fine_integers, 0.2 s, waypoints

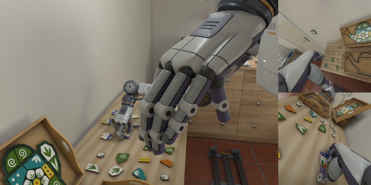R 568 -338 800, 0 0 -100, 49 87 0, 28, tips 16 17 107, 16 77 107, 6 44 74, -10 40 66, -22 39 59. L 459 337 1203, 0 0 -100, -92 -39 0, 96, tips 15 12 123, 21 -106 124, 4 -106 125, -13 -107 122, -28 -104 102. Base. Camera 530 596 1338, -3 -94 -33, -100 4 -3
56817,-33817,80035,-7904,-30379,44,2832,1582,1676,10661,1623,7654,10739,607,4362,7423,-970,4020,6590,-2153,3902,5935,45924,33739,120308,-26160,17359,9,9600,1509,1198,12309,2108,-10568,12423,399,-10622,12529,-1253,-10687,12155,-2814,-10439,10221,0,0,0

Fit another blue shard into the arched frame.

56813,-33825,80054,-7904,-30386,49,2130,1682,2276,10661,1673,7254,10739,615,4359,7384,-971,4021,6602,-2134,3909,5931,45942,33728,120308,-26160,17359,10,9600,1509,1197,12310,2108,-10568,12423,399,-10622,12529,-1253,-10687,12156,-2814,-10439,10221,2,3,0
